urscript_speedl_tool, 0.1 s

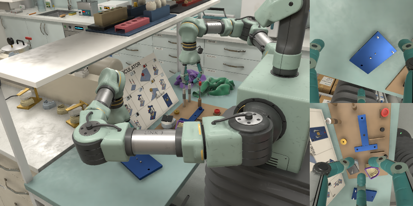R 127 546 1193, 0 100 -1, 35 -1 -94, 32, tips 0 -24 147, 21 12 146, -21 12 147. L -163 616 850, 0 100 0, -35 0 94, 142, tips 0 82 147, 71 -41 147, -71 -41 147. Base. Camera 763, -3 48 88, 100 6 0

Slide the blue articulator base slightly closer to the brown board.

speedl(in_tool([0.000, 0.000, 0.000, 0.00, 0.00, 0.00]), a=5) # right
rq_move(198) # right
set_thumb([0.000, 0.000, 0.000]) # right
set_index([0.000, 0.000, 0.000]) # right
set_middle([0.000, 0.000, 0.000]) # right
speedl(in_tool([-0.027, 0.009, 0.040, 0.01, 0.01, -0.13]), a=5) # left
rq_move(0) # left
set_thumb([0.000, 0.000, 0.000]) # left
set_index([0.000, 0.000, 0.000]) # left
set_middle([0.000, 0.000, 0.000]) # left
set_base([0.000, 0.000, 0.00])
